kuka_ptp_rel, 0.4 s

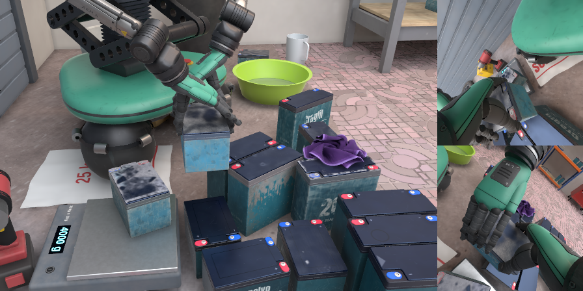R joints 33 53 -48 93 71 -32 -45, 431 -215 280, -9 -4 -100, 50 86 -8, 96, tips 17 14 127, 21 129 111, 2 121 122, -15 117 118, -37 122 87. L joints 46 5 -65 73 -136 56 96, 385 -125 277, 26 -4 -97, 59 80 13, 96, tips 11 -7 126, 24 -123 116, 4 -118 124, -14 -118 118, -37 -121 88. Torso joints 5. Camera 936 -777 671, -53 68 -50, 78 62 1

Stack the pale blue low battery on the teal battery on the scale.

R: PTP_REL {A1 -0.39, A2 1.02, A3 0.11, A4 -0.07, A5 2.79, A6 -0.04, A7 -2.74}
R: GRIP(81.7)
L: PTP_REL {A1 -0.69, A2 -0.92, A3 -0.30, A4 -0.04, A5 -1.85, A6 -0.55, A7 2.10}
L: GRIP(83.3)
